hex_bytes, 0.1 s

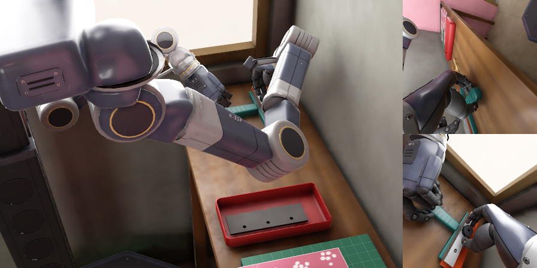R 138 787 1045, 1 100 0, -35 1 94, 34, tips 15 23 124, 24 71 125, 6 71 125, -10 40 66, -22 39 59. L 31 816 1020, 58 76 28, -31 -11 94, 26, tips 15 -25 124, 24 -67 125, 6 -66 125, -10 -43 56, -22 -42 51. Base. Camera 1638, -2 66 75, 100 3 0

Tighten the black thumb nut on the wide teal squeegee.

7F98048017FF8007EAA69800800800800800800800800800800800800800800800800800800800800800E00800800800800800800800800800800800800800800800800800800
